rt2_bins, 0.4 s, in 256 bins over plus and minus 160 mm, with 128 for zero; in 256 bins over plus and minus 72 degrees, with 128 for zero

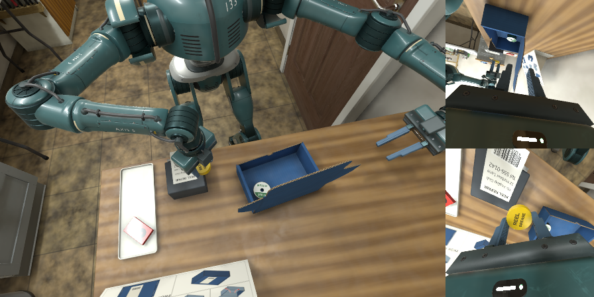R 437 -145 960, 4 4 -100, -54 84 1, 48. L 579 313 1006, 0 -86 -52, 100 0 0, 31. Base. Camera 691 -132 1544, -44 9 -90, 32 94 -6

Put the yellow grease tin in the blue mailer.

0 148 210 116 126 130 126 167 128 128 128 128 128 128 182 128 128 128
